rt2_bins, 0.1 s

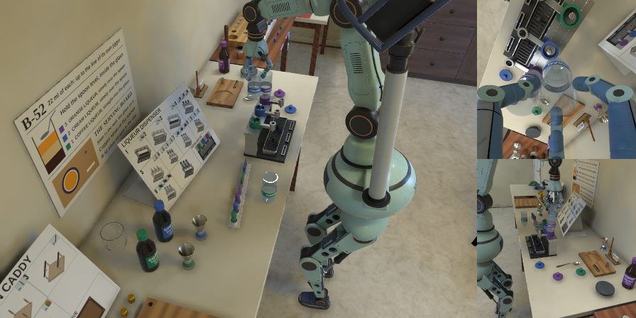R 414 -150 293, -1 0 -100, 100 6 -1, 48, tips 0 -32 146, 28 16 146, -27 16 146. Base. Camera 112 1165 1094, 20 -71 -68, -96 -27 0

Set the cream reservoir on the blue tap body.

0 120 131 128 128 129 145 197 128 128 128 128 128 128 128 128 128 128 128 128
